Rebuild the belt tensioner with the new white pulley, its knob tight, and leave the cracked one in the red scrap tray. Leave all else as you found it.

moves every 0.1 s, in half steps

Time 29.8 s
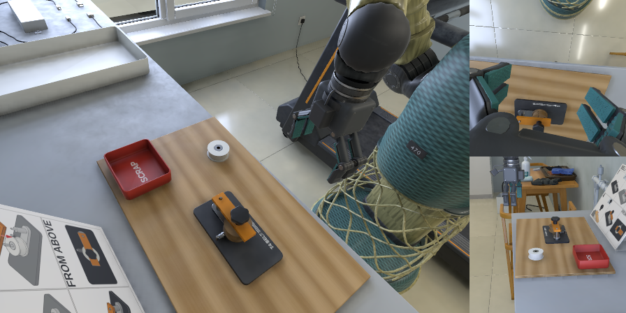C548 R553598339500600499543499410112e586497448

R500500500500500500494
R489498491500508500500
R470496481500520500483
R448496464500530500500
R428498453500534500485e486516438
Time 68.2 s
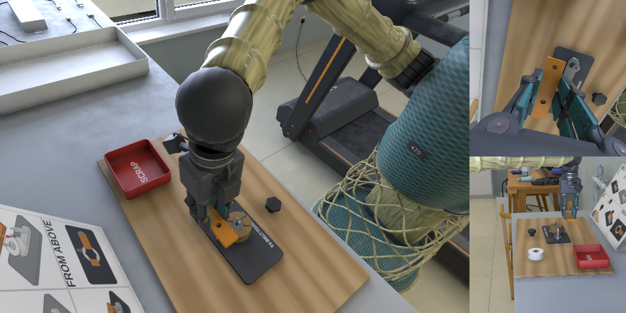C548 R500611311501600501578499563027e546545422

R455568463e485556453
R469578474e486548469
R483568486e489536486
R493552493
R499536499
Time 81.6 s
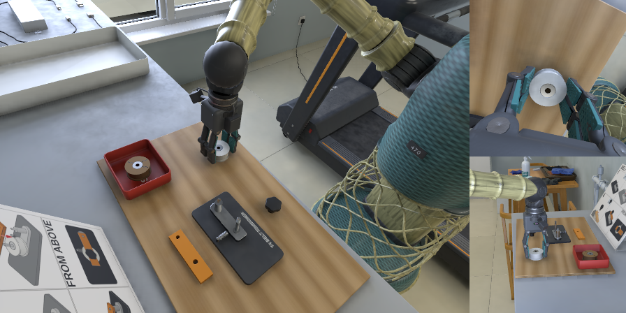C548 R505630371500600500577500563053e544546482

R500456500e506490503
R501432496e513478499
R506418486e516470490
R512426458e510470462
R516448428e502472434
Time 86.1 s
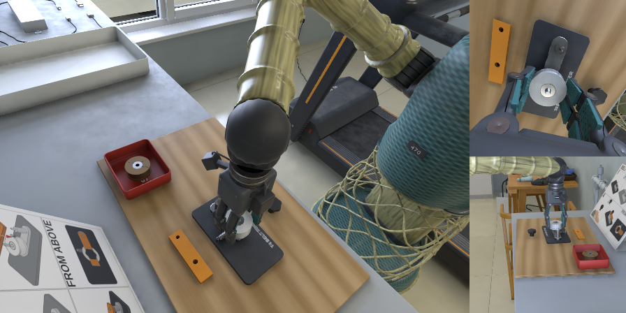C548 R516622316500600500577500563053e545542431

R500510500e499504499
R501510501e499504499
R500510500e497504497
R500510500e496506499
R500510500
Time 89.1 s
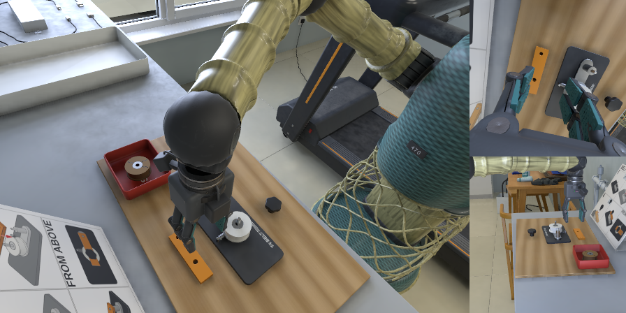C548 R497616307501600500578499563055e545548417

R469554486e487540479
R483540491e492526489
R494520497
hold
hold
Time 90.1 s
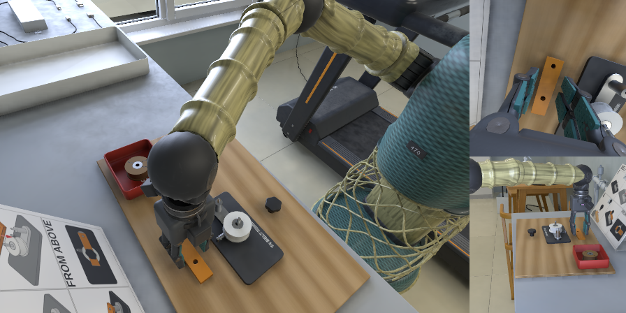C548 R492629305500600500578500563041e542556414

R501514499
hold
hold
R500498500500500500460
hold
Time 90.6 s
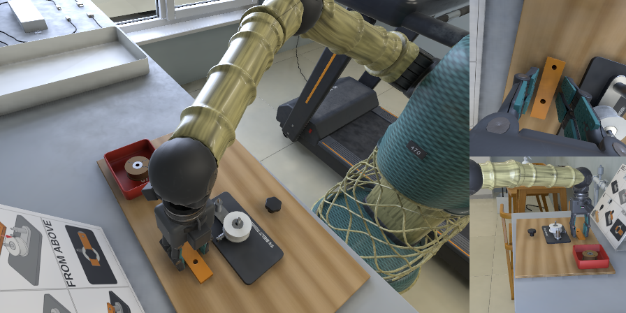C548 R492631305500600500578500563038e542557414

R500500500
hold
hold
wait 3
R500478500
R501454501
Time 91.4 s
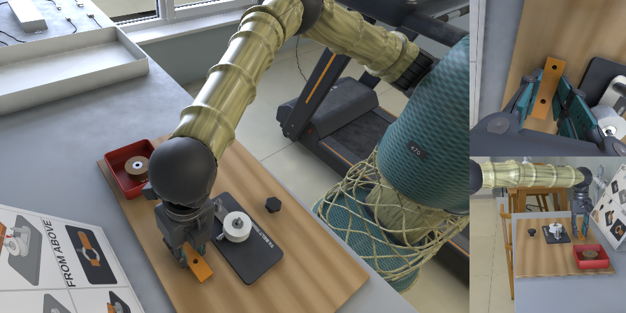C548 R492631305500600500578500563027e542556414

R506426503e510474504
R513414507e511468511
R532428527
R558454547
R570476560
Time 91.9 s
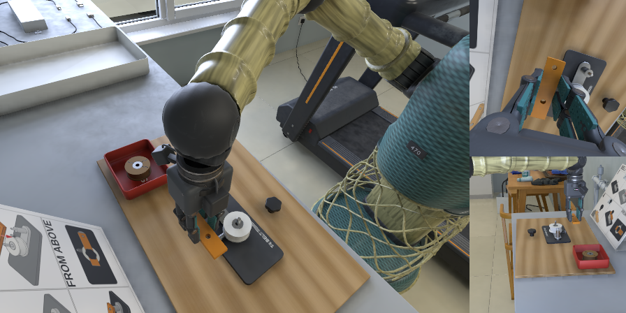C548 R499612311499600500578501563027e545545422

R570494560e501464578
R555508544
R535516527
R517514511
R504508504
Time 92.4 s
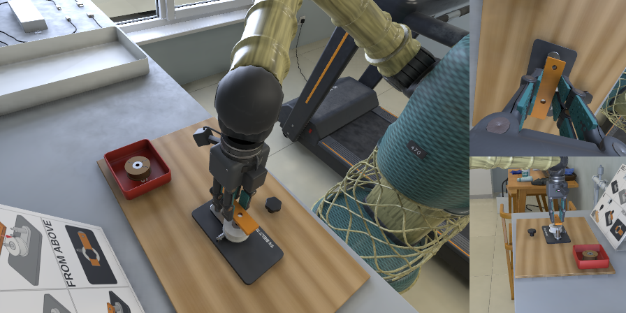C548 R511613321500600500578500563027e546539435

hold
R500502500
hold
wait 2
R500502500
R500504500500498500500
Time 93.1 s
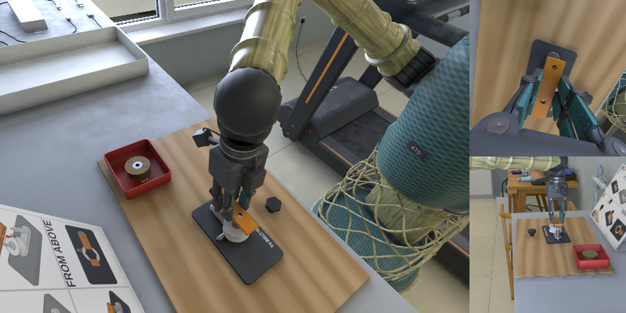C548 R511614321500600500578500563027e546539435

R500508500
R501510501
R503510500
R501510499
R501510499
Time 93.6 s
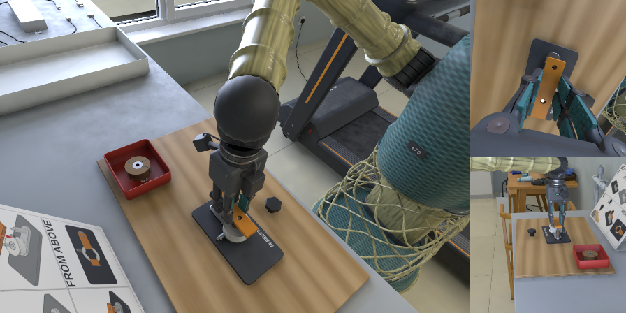C548 R511617321500600500577500563027e545540435

R500510500
R500510500
R500510500
R500512500
R500510500
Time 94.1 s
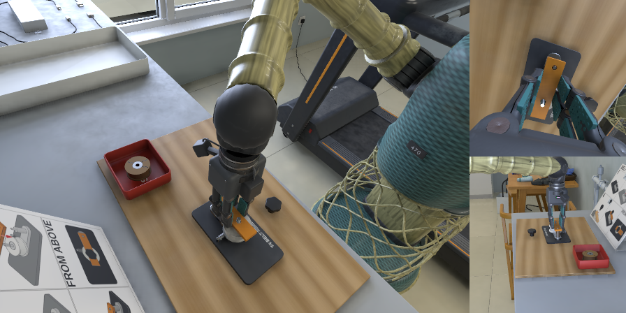C548 R511620321500600500577500563027e545541435

R500506500
hold
hold
R500502500500500500516
hold
hold
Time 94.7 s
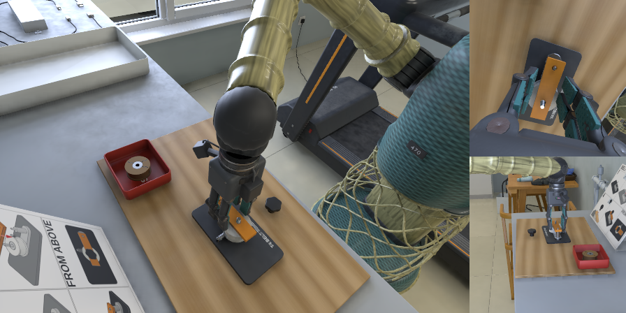C548 R511621321500600500577500564044e544541435

hold
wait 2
R501480499500498500500e500500503
R504458501500496500504
R520454509500484500500
R541464516500474500508
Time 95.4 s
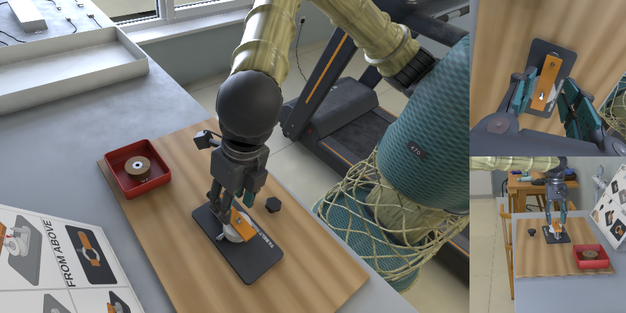C548 R513614322500600500574500568048e545539437

R566484527500468500500e504486541
R583502536501466499505e501490550
R583526536501466499500e496498544
R571548529501468499500e490510532
R547552519500470497500
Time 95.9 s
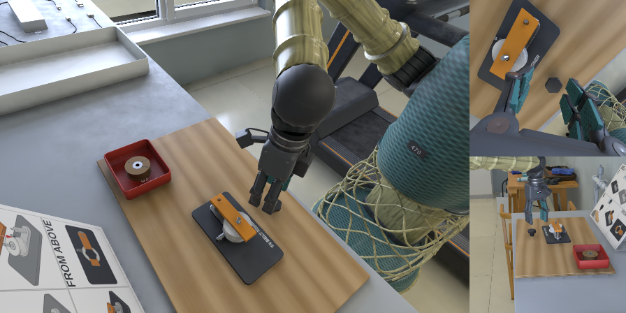C548 R531615329499600500552500585057e545538448

R525542511500472497500
R511522506
R506508500500494500500
hold
hold
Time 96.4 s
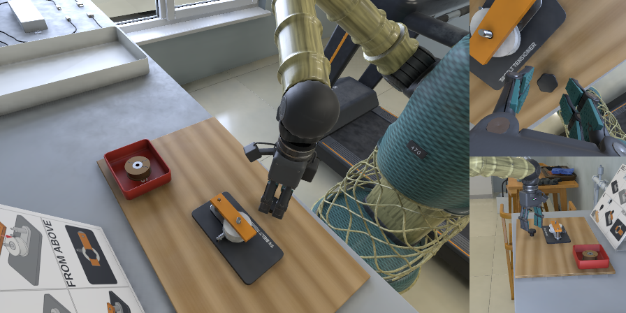C548 R536623331500600500537500593057e544540449

hold
hold
R501514499500500500496
R501526499501500499491
R501532499
R500526500
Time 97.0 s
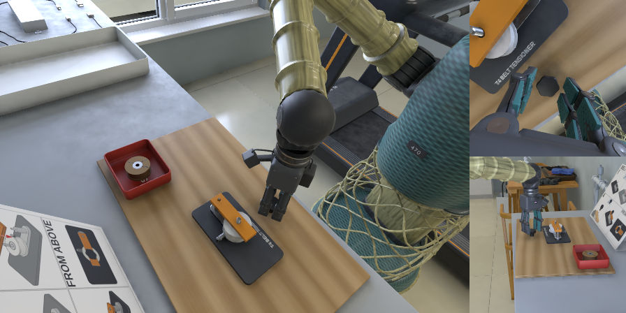C548 R536627331501600500537499593048e543542448

R500516500
hold
hold
R500498500499500501460
R500498500499500501460
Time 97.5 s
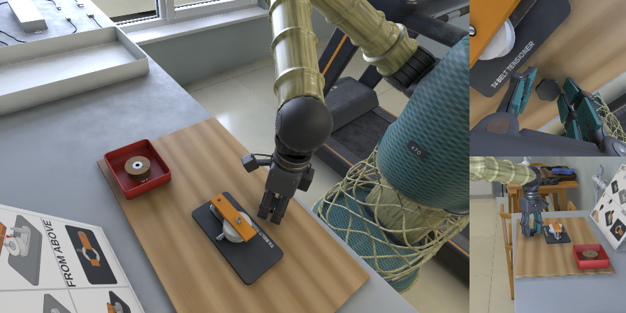C548 R536630331500600500537500593045e543542448

R500500500500500500460
R501500499500500500490
R501500499500500500490
R500500500500500500490
hold
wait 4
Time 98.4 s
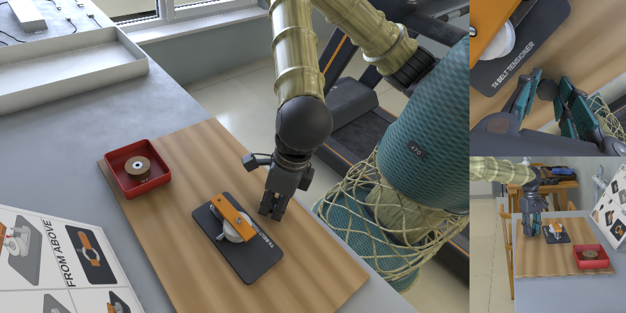C548 R536629331500600500537500593032e543542448

R501478499500498500500e500500506
R500454500500492500500
R499428499500482500500
R490414490500474500500e511482500
R466428472503468500500e502498476
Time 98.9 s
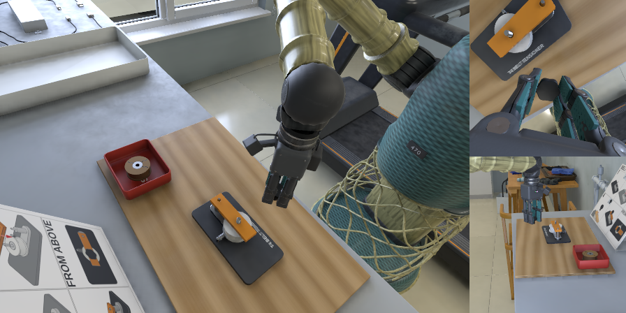C548 R534613330500600499523501597032e544539449

R438454452501468499500e495514452
R425480439500468500500e490526436
R427498443500468500500e489534438
R444508457500470503500e490532450
R463516472500474503500
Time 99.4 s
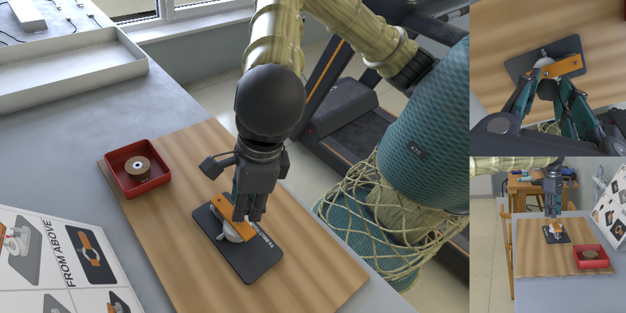C548 R517610317501600501494499600032e542546435

R485514487499484501500
R496508496
R500504500
hold
hold
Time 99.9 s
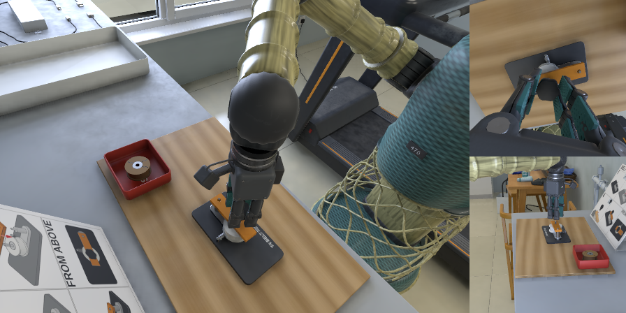C548 R516612316500600500489500599032e541548433

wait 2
R500502500
R501506499
R501508499
R501510499
R500510500
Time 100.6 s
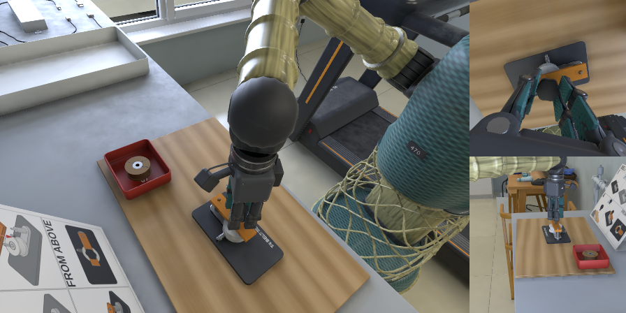C548 R516614315500600500489500599032e541549433

R500510500
R501510499
R503508500
hold
R501500499
hold
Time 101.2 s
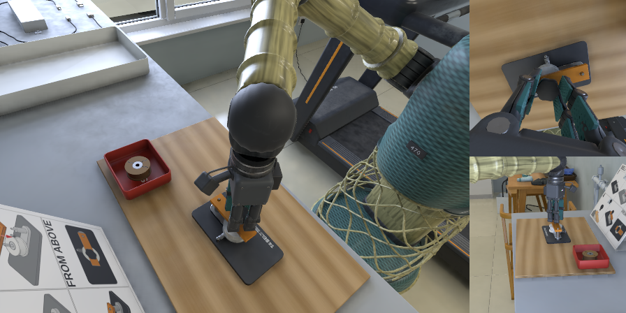C548 R516616316500600500489500599032e541549433

hold
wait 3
R501500499500544500500
R501500499500588500500e517472494
R501500499500604503500
R501500499500604503500e520466492
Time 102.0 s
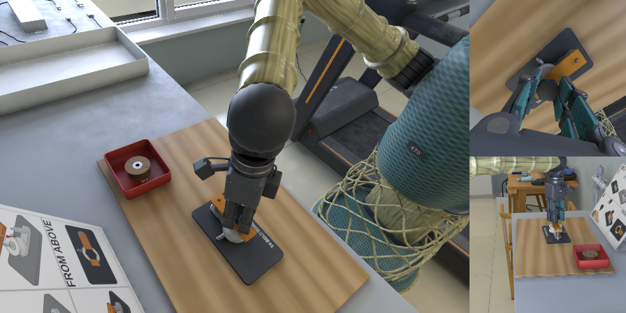C548 R516616316500600500540500592032e544544432

R503500500501604501500
R503500500499606501500e524464490
R503500500500606503500
R501500501501604501500e528464486
R503500500500604503500
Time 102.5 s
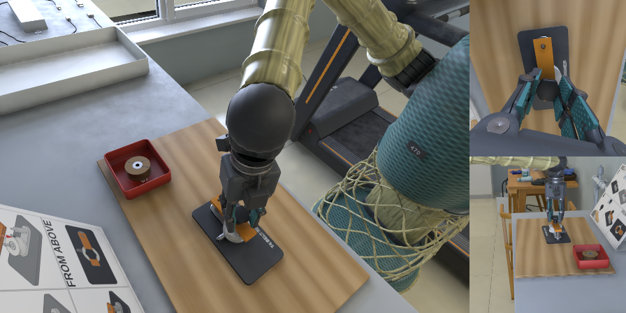C548 R516616315501600500596499526032e550535429

R503500500500606503500e533462482
R503500500501606501500
R503500500501604501500
R503500500501604501500e538462473
R503500500501606501500
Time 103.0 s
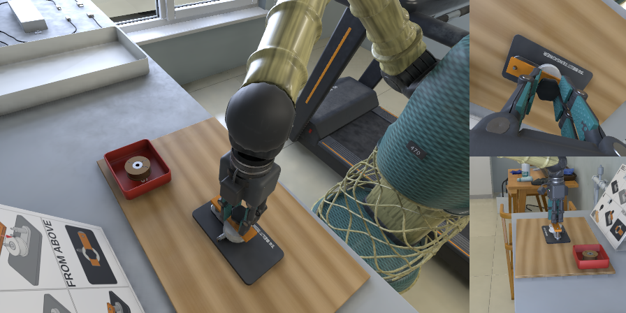C548 R516616315501600499568499427032e559525423

R501500501501606501500e544464468
R503500500501604501500
R503500500501604501500e547468462
R503500500501606501500
R501500499503606500500e551472455
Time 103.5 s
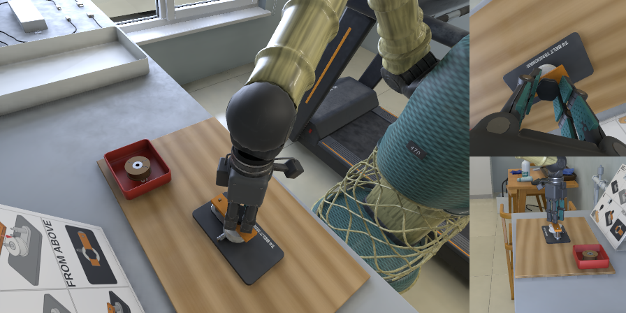C548 R516616316500600499475499403032e572516414

R501500499503606500500
R501500499503604500500e554480452
R501500499503604500500
R501500499503604500500e553486448
R501500499503598500515
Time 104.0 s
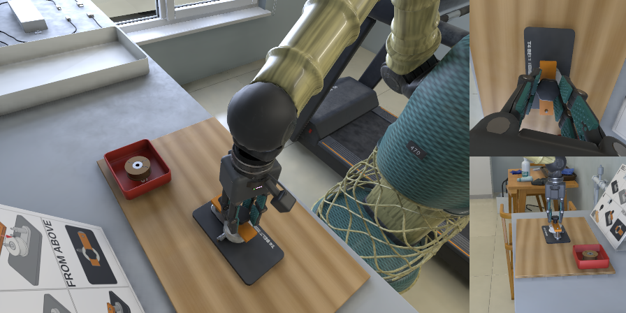C548 R516616316500600499405500468032e586510402

R500500500503560500500
R500500500503510500500
R499500501501452499500e473506524
R500500503500410500500
R499500501500392500500e443516553
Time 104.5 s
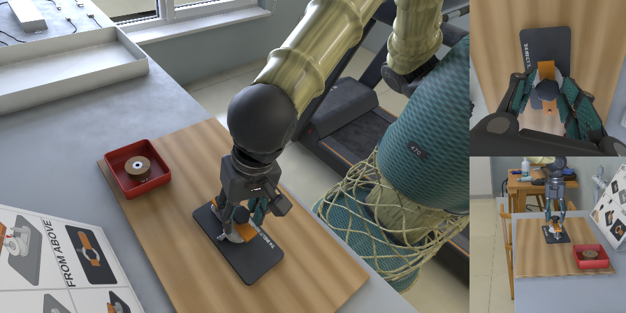C548 R516616316500600500409500460048e585510403

R501500499501388499500
R499500499501390499500
R500500500500390500500e442526546
R501500499499390499500
R500500500500390497500
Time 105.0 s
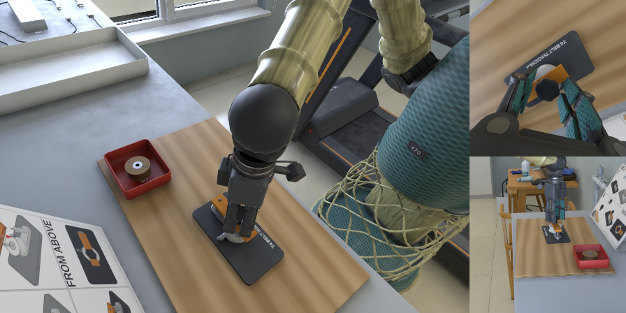C548 R516616315500600500490500401048e570517415

R500500500501390499500e450536538
R500500500500390500500
R500500500499390499500
R500500500501390499500e457540528
R501500499501390499500
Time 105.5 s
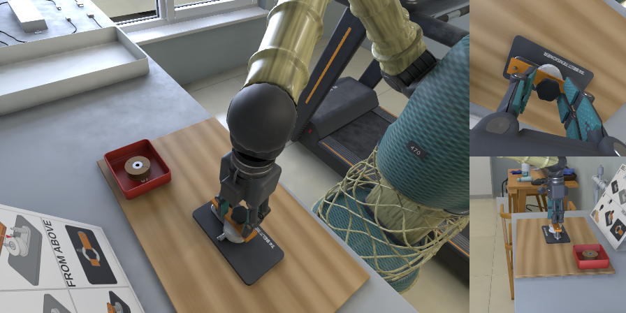C548 R516616316500600500581500441048e557527424

R500502500500390500500
R500500500500390500500e465540521
R501500499501390499500
R500502500501390499500e467542515
R500500500500390497500
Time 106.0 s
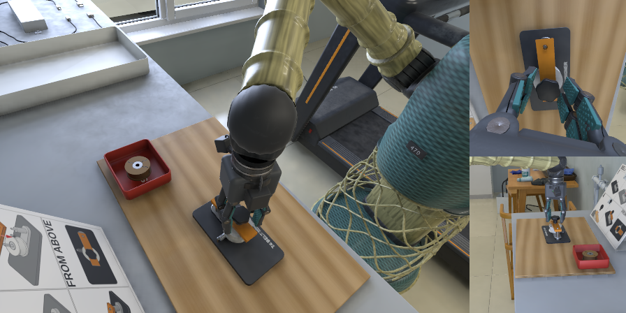C548 R516616315500600501592500540048e548537430

R503500500500390497500e473538513
R501500499500394500500
R500500500500396500500e477536508
R501500499500394500500
R500502500500394500500e482532507
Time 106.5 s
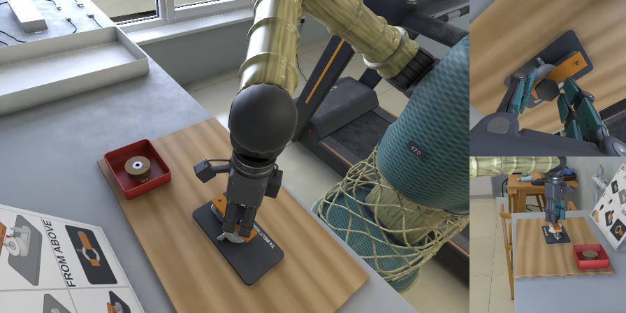C548 R516616316500600500524500597048e542547432

R500500500501394499500
R500500500501396499500e482536504
R501500499500396500460
R500500500500424500460
R501498499500468500460
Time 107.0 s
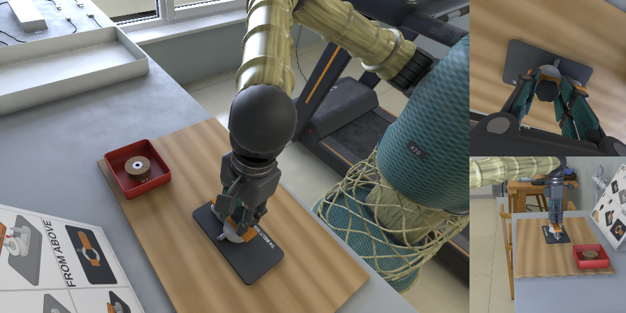C548 R516616316500600500431500572033e538554434

R501498499500496500490
R503498500500502500490
R503498500500500500490
hold
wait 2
R503498500500546500500e503494497
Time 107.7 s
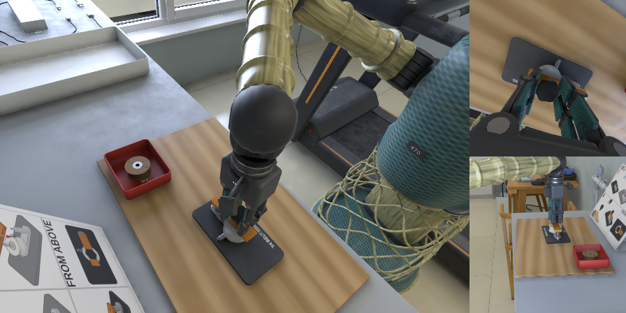C548 R516616316500600500429500570032e538554434

R503498500500590500500
R503498500500606500500e514472494
R503498500500606500500
R503498500500606500500e517468494
R501498499499606501500
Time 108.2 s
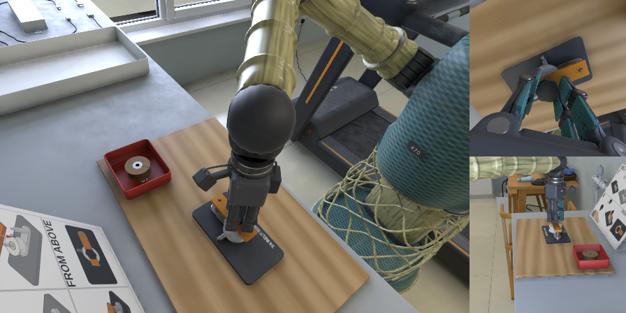C548 R516616316500600500503500600032e542547432

R501498499499606501500e521466493
R501500499500606503500
R501500499500608503500e524464490
R501500499500610503500
R501500499499610501500e527462487
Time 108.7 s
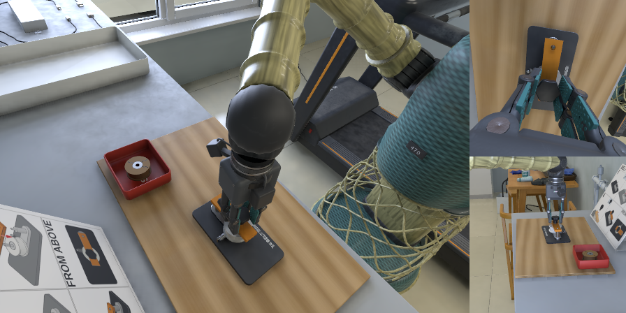C548 R516616316501600501586499550032e548538430

R501500499500610503500
R500500497500610503500e533460482
R500500497500612503500
R500500497500612503500e538460476
R500500497501610504500
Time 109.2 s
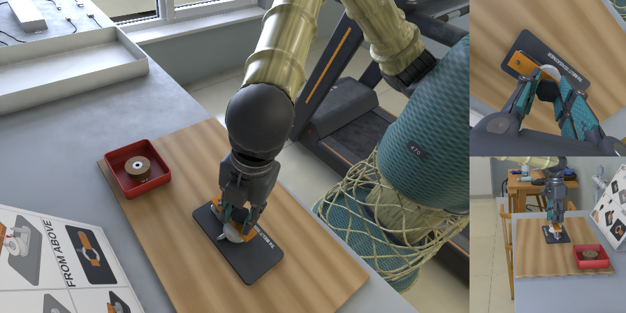C548 R516616316501600499581499442032e556528425

R500500497503610503500e543462469
R499500499503610503500
R500500500503610503500
R500500500503612503500e553464459
R500500500503612503500
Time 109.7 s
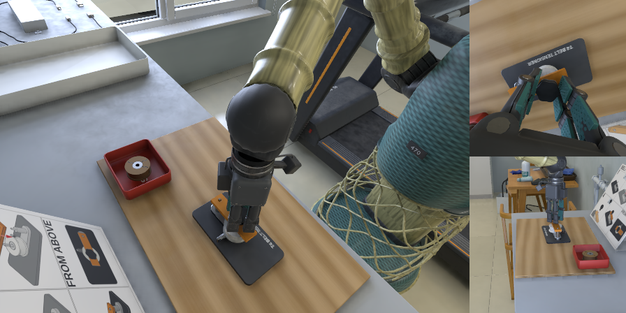C548 R516616315501600499490499400032e568518417

R500500500501610501500
R500500500503610500500e554474452
R500500500503610500500
R500500500503610500500e557482447
R501500501503610500515
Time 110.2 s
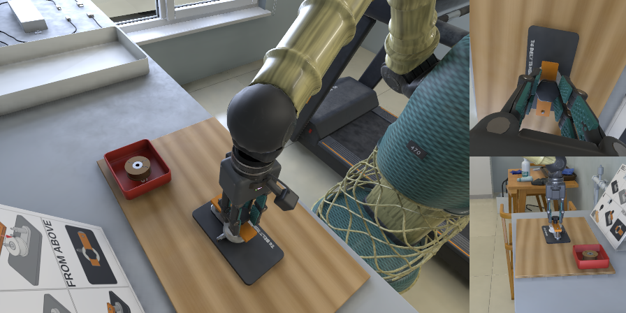C548 R516616315500600499414500449032e583511404

R501500501503580500500e541494459
R501500501503534500500
R499500501503476500500
R500500500501424499500
R500500500500396500500e445514549
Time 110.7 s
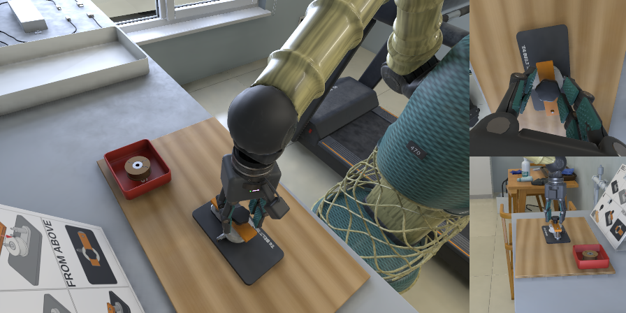C548 R516616315500600500406500467047e585511402

R499500501500390500500
R500498500500390500500e442524549
R501500499501390499500
R500500500501390499500
R500500500500390497500e446532542
